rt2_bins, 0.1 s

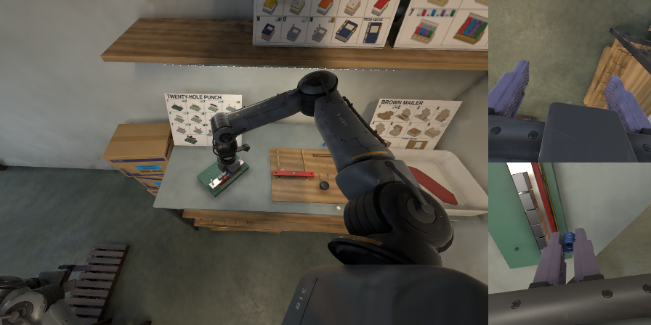R 457 -314 147, 0 0 -100, -98 18 0, 15. L 604 303 151, 0 0 -100, 58 -82 0, 94. Base. Camera 200 -57 809, 31 -44 -85, -82 -57 0

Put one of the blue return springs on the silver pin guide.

0 140 140 128 128 128 128 254 128 128 128 128 128 128 0 128 128 128
